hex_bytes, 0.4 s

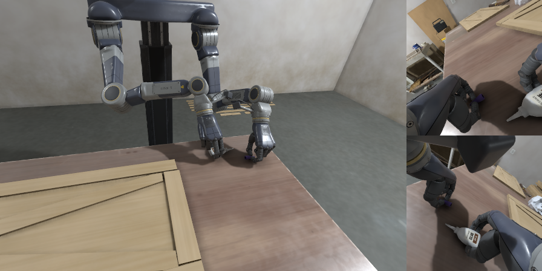R 77 475 607, 13 99 3, 28 -1 -96, 35, tips 14 21 124, 24 70 125, 6 71 125, -10 43 56, -22 42 51. L 213 491 588, -17 98 -4, -28 -1 96, 0, tips 18 -35 106, 19 -54 108, 6 -45 63, -10 -43 56, -22 -42 51. Camera 490, 4 56 83, 100 -7 0

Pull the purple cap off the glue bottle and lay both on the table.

7FF8047D78008008009C47E26D88448118A882980688281E8008008008008008008088017DE800800800FCD8038878387D975186D800800800800800800800800800
